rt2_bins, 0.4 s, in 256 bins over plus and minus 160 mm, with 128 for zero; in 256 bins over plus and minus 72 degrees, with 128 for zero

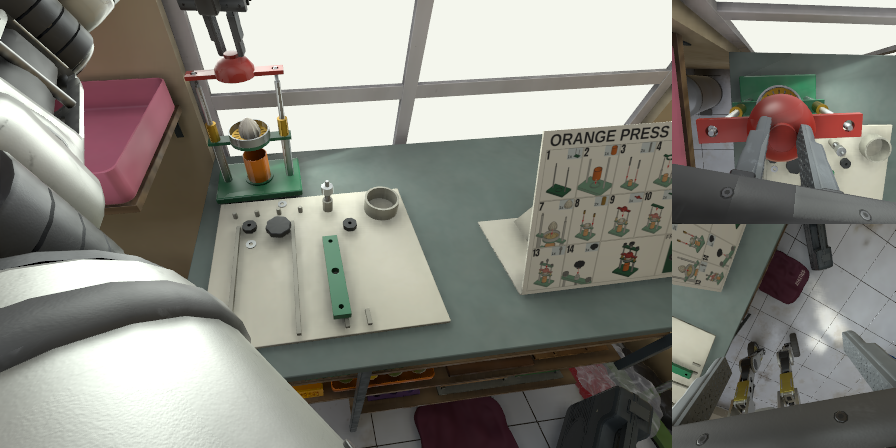R 505 -212 407, 0 0 -100, 0 -100 0, 110. L 448 622 324, 17 12 -98, 59 -81 0, 27. Base. Head 41 48. Camera 99 52 539, 50 44 -74, 66 -75 0

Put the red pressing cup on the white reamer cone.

0 128 128 128 128 128 128 0 128 128 110 128 128 128 252 128 128 128 128 128
